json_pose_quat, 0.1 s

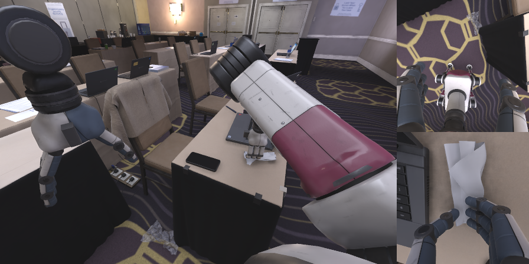R 527 -600 19, 10 -9 -99, -72 68 -14, 10, tips 0 -16 145, 23 13 146, 0 12 146, -23 13 146. L 531 -21 269, 0 0 -100, 0 -100 0, 126, tips 0 76 145, 23 -74 147, 0 -74 147, -23 -74 147. Camera 218 -53 520, 67 -50 -55, -60 -80 0
{"right": {"position": [0.527, -0.600, 0.019], "rotation": [0.028, -0.395, 0.916, -0.062], "gripper": 0.010, "thumb": [0.000, -0.016, 0.145], "index": [0.023, 0.013, 0.146], "middle": [0.000, 0.012, 0.146], "ring": [-0.023, 0.013, 0.146]}, "left": {"position": [0.531, -0.021, 0.269], "rotation": [0.000, 1.000, 0.000, 0.000], "gripper": 0.126, "thumb": [0.000, 0.076, 0.145], "index": [0.023, -0.074, 0.147], "middle": [0.000, -0.074, 0.147], "ring": [-0.023, -0.074, 0.147]}}

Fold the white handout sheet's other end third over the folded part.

{"right": {"position": [0.526, -0.600, 0.017], "rotation": [0.029, -0.395, 0.916, -0.062], "gripper": 0.016, "index": [0.023, 0.015, 0.147], "middle": [0.000, 0.017, 0.148], "ring": [-0.023, 0.016, 0.147]}, "left": {"position": [0.531, -0.022, 0.269]}}
